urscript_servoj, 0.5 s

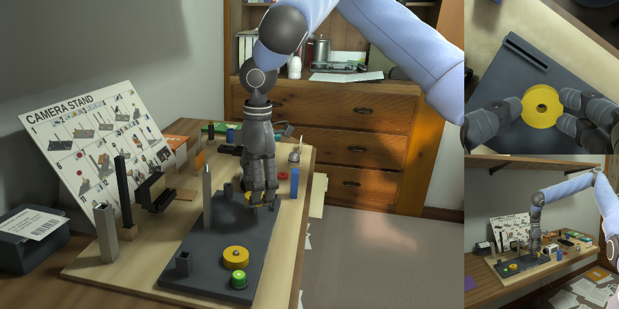R joints 2 123 1 128 -69 27 62, 493 -536 82, 1 2 -100, 32 95 2, 37, tips 0 -32 176, 15 28 177, -15 27 178. Torso joints 413. Base. Camera 913 -4 461, -51 -77 -39, -83 56 0
servoj([0.0321, 2.1510, 0.0103, 2.2402, -1.1965, 0.4771, 1.0828])
rq_move(193)
set_thumb([0.000, -0.032, 0.176])
set_index([0.015, 0.028, 0.177])
set_middle([-0.015, 0.027, 0.178])
set_torso([0.413])
set_base([0.000, 0.000, 0.0000])

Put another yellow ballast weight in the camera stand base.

servoj([0.0128, 2.1493, 0.0171, 2.2511, -1.1890, 0.4535, 1.0986])
rq_move(218)
set_thumb([0.000, -0.014, 0.171])
set_index([0.015, 0.014, 0.174])
set_middle([-0.015, 0.011, 0.173])
set_base([0.000, 0.000, -0.0003])
